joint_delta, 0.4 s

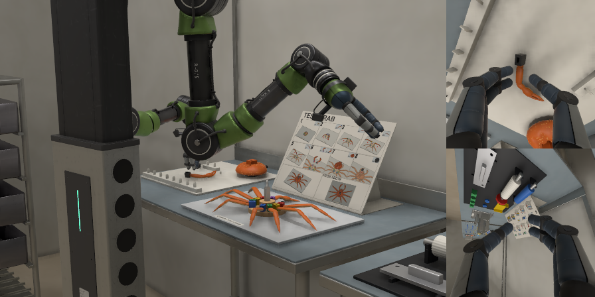R joints 62 -6 138 -40 -86 -90, 227 -642 1197, 34 -62 -70, 86 50 -3, 25, tips 0 -21 145, 12 20 147, -12 21 147. L joints 9 1 97 -12 -63 -164, 516 313 939, -7 2 -100, 91 40 -6, 26, tips 0 22 146, 12 -20 147, -12 -20 146. Torso joints 787. Base. Camera -1056 -1441 1436, 69 70 -18, 71 -70 -2

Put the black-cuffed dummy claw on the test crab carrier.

Rt500500499i500500500m500500500 L500496481496523507499t500500500i500501500m500501500 B500500500
